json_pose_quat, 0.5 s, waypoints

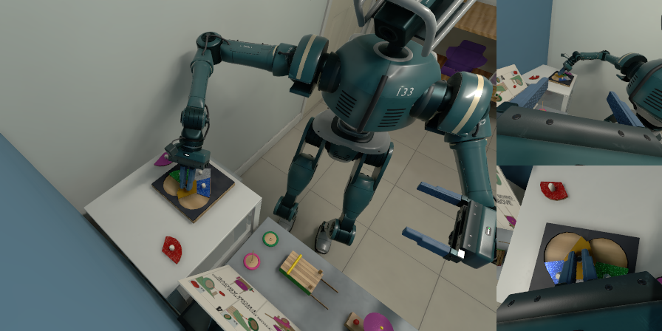R 474 -422 925, 53 7 -84, 13 -99 0, 12. L 435 135 1155, -15 -99 -7, -99 15 4, 110. Base. Camera 814 -81 1619, -56 -23 -79, -42 91 3
{"right": {"position": [0.474, -0.422, 0.925], "rotation": [0.019, -0.957, -0.065, -0.281], "gripper": 0.012}, "left": {"position": [0.435, 0.135, 1.155], "rotation": [0.526, 0.485, -0.547, 0.434], "gripper": 0.110}, "base": [0.000, 0.000, 0.000]}

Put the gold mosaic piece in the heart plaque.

{"right": {"position": [0.474, -0.422, 0.918], "gripper": 0.000}}
